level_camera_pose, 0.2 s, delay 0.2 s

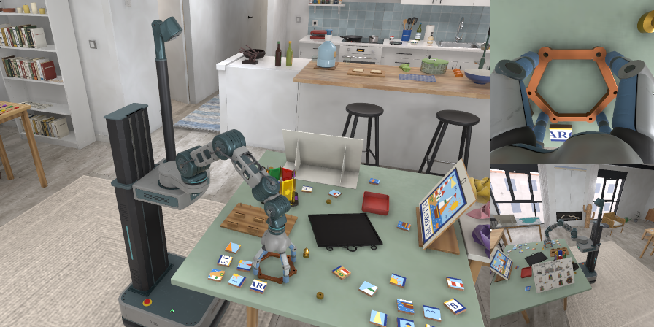R 111 985 1089, 0 100 0, 42 0 -91, 144, tips 0 -81 158, 81 0 159, 0 82 158, -81 0 158. Base. Camera 1801, 0 45 89, 100 0 0
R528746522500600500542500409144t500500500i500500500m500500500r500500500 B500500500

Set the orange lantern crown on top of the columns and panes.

R528732527500600500542500409129t500517503i474500503m500472503r527500503
